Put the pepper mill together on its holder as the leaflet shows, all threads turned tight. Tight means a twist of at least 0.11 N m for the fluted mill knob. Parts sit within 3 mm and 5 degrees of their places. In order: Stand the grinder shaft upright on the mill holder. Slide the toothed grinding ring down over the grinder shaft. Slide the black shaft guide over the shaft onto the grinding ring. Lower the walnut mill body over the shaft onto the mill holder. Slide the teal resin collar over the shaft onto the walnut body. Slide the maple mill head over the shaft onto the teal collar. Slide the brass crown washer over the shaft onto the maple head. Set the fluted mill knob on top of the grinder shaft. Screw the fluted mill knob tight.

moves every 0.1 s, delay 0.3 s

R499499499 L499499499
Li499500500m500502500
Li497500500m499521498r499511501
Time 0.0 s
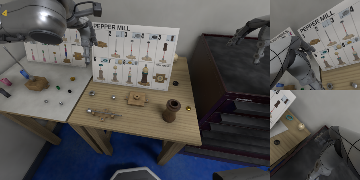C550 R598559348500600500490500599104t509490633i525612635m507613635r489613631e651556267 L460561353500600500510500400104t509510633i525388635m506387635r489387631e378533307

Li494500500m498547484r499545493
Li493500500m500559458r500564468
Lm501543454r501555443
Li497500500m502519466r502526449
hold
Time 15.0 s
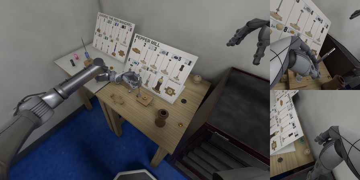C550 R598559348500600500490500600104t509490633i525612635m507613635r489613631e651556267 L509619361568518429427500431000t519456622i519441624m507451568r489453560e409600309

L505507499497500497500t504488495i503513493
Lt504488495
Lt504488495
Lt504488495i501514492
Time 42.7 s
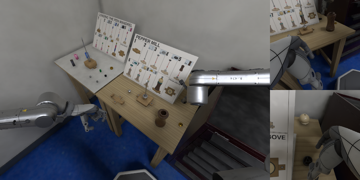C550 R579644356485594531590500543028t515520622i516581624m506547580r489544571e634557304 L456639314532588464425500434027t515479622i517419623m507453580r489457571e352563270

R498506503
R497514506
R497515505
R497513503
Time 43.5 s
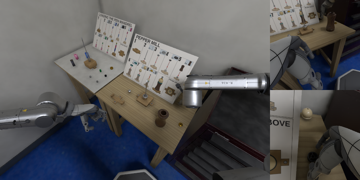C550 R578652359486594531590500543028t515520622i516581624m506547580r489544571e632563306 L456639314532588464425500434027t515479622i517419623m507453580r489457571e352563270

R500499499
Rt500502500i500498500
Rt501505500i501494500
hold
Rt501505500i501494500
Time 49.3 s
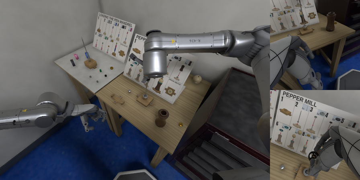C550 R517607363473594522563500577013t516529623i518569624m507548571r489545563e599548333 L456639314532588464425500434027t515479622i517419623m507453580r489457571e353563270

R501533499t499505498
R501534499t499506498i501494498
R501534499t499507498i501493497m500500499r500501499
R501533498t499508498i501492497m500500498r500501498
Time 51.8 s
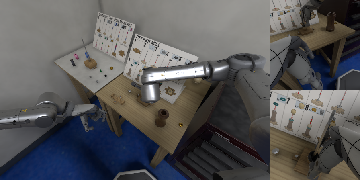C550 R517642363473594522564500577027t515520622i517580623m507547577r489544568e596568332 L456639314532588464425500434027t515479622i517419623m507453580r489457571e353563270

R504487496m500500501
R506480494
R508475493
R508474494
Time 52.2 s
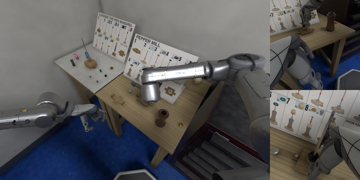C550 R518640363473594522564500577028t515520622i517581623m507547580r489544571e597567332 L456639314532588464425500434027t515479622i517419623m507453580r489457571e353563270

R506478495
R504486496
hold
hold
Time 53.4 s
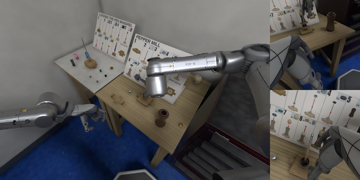C550 R521628360473594522563500577059t511506633i519602635m505560617r489544571e601559331 L456639314532588464425500434027t515479622i517419623m507453580r489457571e353563270

Rt500497499
Rm500506500
Ri500501500
R502498496501497500500t501505501i500494501m500495501
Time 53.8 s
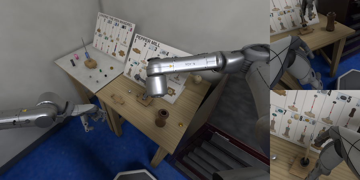C550 R521628360473594522563500577103t509491633i526611635m507611635r489544571e601559331 L456639314532588464425500434027t515479622i517419623m507453580r489457571e353563270

R506496492501493500500t501509501i500490501m500491500
R509494487500488501500t502512501i500488500m500488500
R511492484500484501500t502511500i500489500m500489500
R513491484500482501500t502510500i500491500m500489500
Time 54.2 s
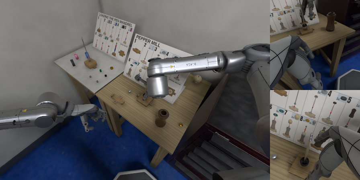C550 R522627358472594521560500580096t509495634i526606636m507608636r489544571e604558330 L456639314532588464425500434027t515479622i517419623m507453580r489457571e353563269

R513491484500482501500t500503500i500498500m500497500
R512491486500482501500i500500499
R511491488500481501500t500502500i500498500m500498500
R512491489500481502500t500504500i500498500
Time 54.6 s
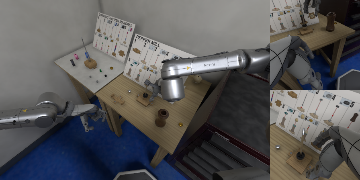C550 R527624351467593513537500593071t511507634i526595636m507595635r489544571e616551323 L456639314532588464425500434027t515479622i517419623m507453580r489457571e352563270

R512491491500481502500t500499500i500498500m500499500
R512491490500482502500t500499500m500499500
R511491487500482502500t500500499
R512491482500481501500t500502500
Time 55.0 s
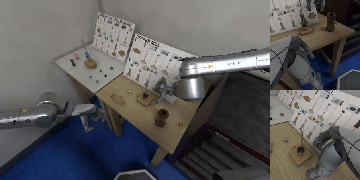C550 R531620347463593504509500600069t512508634i526594635m507594635r489544571e629542311 L456639314532588464425500434027t515479622i517419623m507453580r489457571e352563270

R512491476499481501500
R512493472499482502500
R512497470499483502500
R510505474499486501500
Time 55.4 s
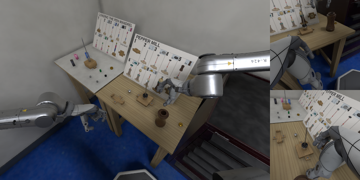C550 R536617338462592493481500598068t512508634i526593635m507593635r489544571e637534299 L456639314532588464425500434027t515479622i517419623m507453580r489457571e352563270

R506514482499490501500
R503515490499495501500
R501508496
hold
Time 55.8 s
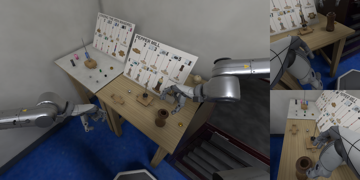C549 R540619328463592485461500592068t512509634i526593635m507593635r489544571e641531291 L456639315532588464425500434027t515479622i517419623m507453580r489457571e352563270

hold
hold
hold
R496508497e496505509
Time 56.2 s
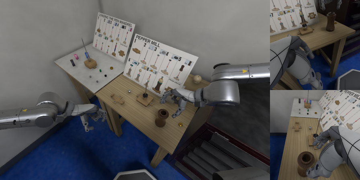C550 R540621327463591484460500592068t512509634i526593635m507593635r489544571e642532291 L456639314532588464425500434027t515479622i517419623m507453580r489457571e352563270

R492517495
R491519495
R492517495
R494513496
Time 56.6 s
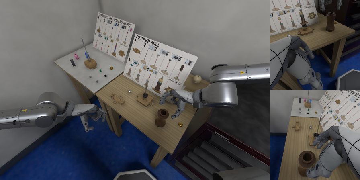C550 R539625326463591484460500592068t512509634i526593635m507593635r489544571e640535294 L456639315532588464425500434027t515479622i517419623m507453580r489457571e352563270

R496509497
hold
hold
hold
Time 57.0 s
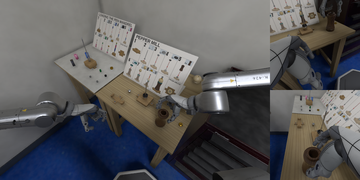C550 R536631325463591484460500592068t512509634i526593635m507593635r489544571e639541297 L456639314532588464425500434027t515479622i517419623m507453580r489457571e352563270

Rt500502500i500496500m500496500
Rt501504500i500494500m500495500
Ri500494500m500495500
Rt501504500i500495500m500495500
Rt501504500i500495500m500495500
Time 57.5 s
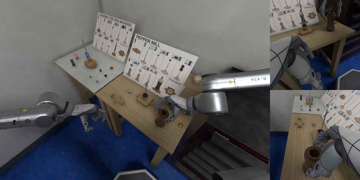C550 R536631325463591484460500592064t512510634i526590635m507590635r489544571e639542297 L456639314532588464425500434027t515479622i517419623m507453580r489457571e352563270

Rt501504500i500495500m500495500
Rt501504500i500495500m500495500
Rt501504500i500496500m500495500
Rt501504500i500500501m500495500
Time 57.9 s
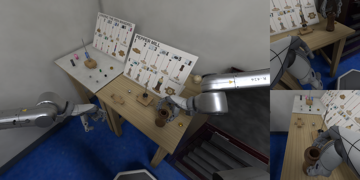C550 R536631325463591484460500592052t513515634i526584635m507584635r489544571e639542297 L456639314532588464425500434027t515479622i517419623m507453580r489457571e352563270

R500500498t500501500m500499500
Rt500506499i499497499m500498499r500500499
Rt501512498i499494498m500495498r500500497
Rt501515498i499493499m500493498
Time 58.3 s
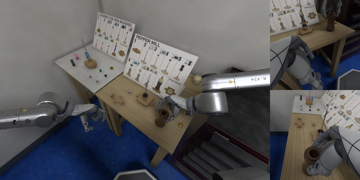C550 R536631325463591484460500592049t513517634i526583636m507581636r489544571e639542297 L456639314532588464425500434027t515479622i517419623m507453580r489457571e352563270

Rt501514498r500500497
Rt501514498i500492499m500492498r500500497
Rt500514498r500500497
Rt500514498r500500497
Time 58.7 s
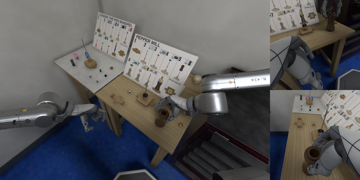C550 R536631324463591484460500592046t513519634i525581635m507581635r489544568e639542297 L456639314532588464425500434027t515479622i517419623m507453580r489457571e352563270

Rt500515498i499493499r500501497
Rt500515498r500501497
R500492500t500515498r500501497
R500480501t500515498
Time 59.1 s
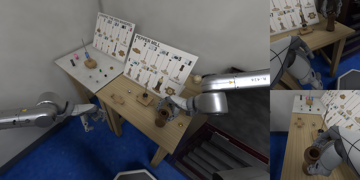C550 R536631324463591484460500592046t513518634i526581635m507580635r489544564e639542297 L456639314532588464425500434027t515479622i517419623m507453580r489457571e352563270

R498468504t500515498r500501498
R496459509t500515497
R492457516t500515497r500502499
R489460524t500515497
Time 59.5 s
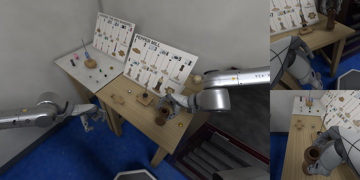C550 R536624326463592484460500592046t513518634i526581635m507580635r489545561e639536296 L456639314532588464425500434027t515479622i517419623m507453580r489457571e352563270

R486466531t500515498e488480513
R485470535t500514498e484484517
R484470535t500514498
R483467532500501500500t500515498
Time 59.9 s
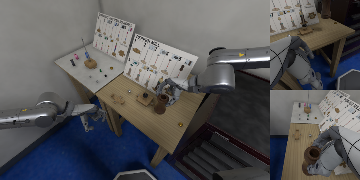C550 R531606336463592484460500592046t513518634i526581635m507580635r489547560e636525298 L456639315532588464425500434027t515479622i517419623m507453580r489457571e352563270

R484464528t500515498
R485462526501501501500t500515498
R485465524501501501500t500515498
R487471521t500515498
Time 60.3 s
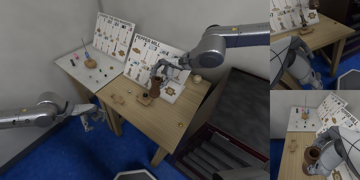C550 R524592351464592483461501592046t513518634i526581635m507580635r489547560e630520304 L456639314532588464425500434027t515479622i517419623m507453580r489457571e352563270

R490482517t500515498
R493496514501501501500t500515498
R495504509t500515497
Rt500515497
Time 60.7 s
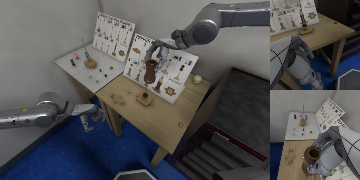C550 R519580361463592484461501592046t513518634i526581635m507580635r489547560e625517309 L456639314532588464425500434027t515479622i517419623m507453580r489457571e353563270

Rt500515497
Rt500514498
Rt500514498
Rt500515498
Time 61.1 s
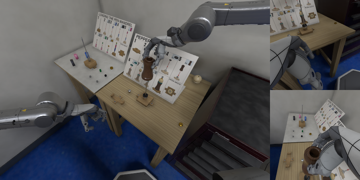C550 R517581363462591485462500593046t513518634i526581635m507580635r489547560e623518311 L456639314532588464425500434027t515479622i517419623m507453580r489457571e352563269

R500501499t500515498e497498502
R501511499t500515498
R501522499t500515498
R501530499t500515498
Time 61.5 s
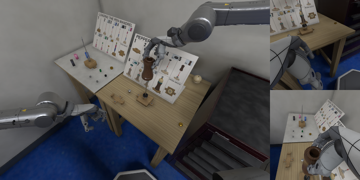C550 R517582363462591485462500593046t513518634i526581635m507580635r489547560e623517311 L456639314532588464425500434027t515479622i517419623m507453580r489457571e352563270

R501533499t500515498
R500535498t500515497
R500535498t500515497e492513511
R500534499t500515497e494514510
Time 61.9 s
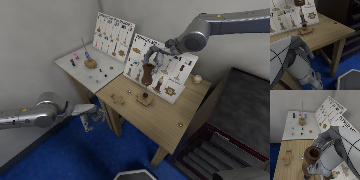C550 R517594363462591485462500592046t513518634i526581635m507580635r489547560e622522314 L456639314532588464425500434027t515479622i517419623m507453580r489457571e352563270

R500533499t500515498e494518510
R501531498t500514498e494518509
R501527498t500514498
R501519499t500515498i499494499
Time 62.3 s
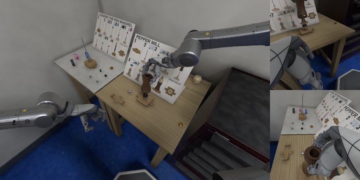C550 R517610363462591485462500592046t513519634i526581635m507580635r489547560e620529318 L456639314532588464425500434027t515479622i517419623m507453580r489457571e353563270

R500513499t500515498
R500514499t500515498
R500517499t500515498
R500516498t500515498
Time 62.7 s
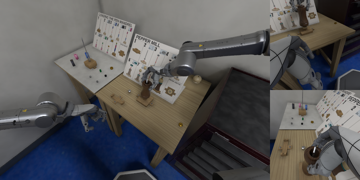C550 R517620363462591485462500592046t513518634i526581635m507580635r489547560e619535320 L456639314532588464425500434027t515479622i517419623m507453580r489457571e352563269

R500512498t500515497
R501507499t500515497
Rt500515497
Rt499514498i499493499
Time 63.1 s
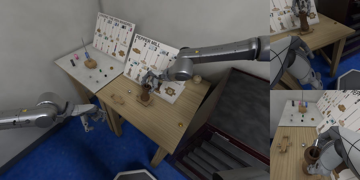C550 R517627363462591485462500593046t513518634i526581635m507580635r489547560e618541321 L456639314532588464425500434027t515479622i517419623m507453580r489457571e353563269

Rt499514498
Rt499511499i499495500m500494499
Rt500504500i500498500m500498500
Rt500500499i500501500m500501500
Rt500499500
Ri500501500m500501500
Rt500499500i500501500m500501500
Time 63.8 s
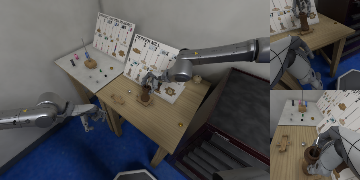C550 R518628363462591485462500593047t513518634i526581636m507581635r489547560e618541321 L456639314532588464425500434027t515479622i517419623m507453580r489457571e353563270

Rt500498500i500503500m500503500
Rt499494500i500507500m500508500r500498503
Rt499492500i500510500m500510500r500497507
Rt499494500r500497507
